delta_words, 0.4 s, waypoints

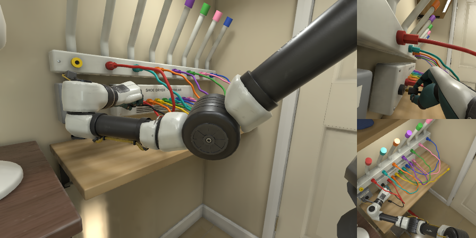R -161 75 607, 4 59 81, 64 -64 43, 6, tips 14 31 125, 16 58 125, 7 45 63, -10 43 56, -22 42 51. Base. Camera 979, 1 20 98, 100 -3 0

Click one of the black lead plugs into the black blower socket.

R left 5 up 2 away 1 tipaway 0 close 6t503517495i502488496m500500500r500500501l500500500 B500500500
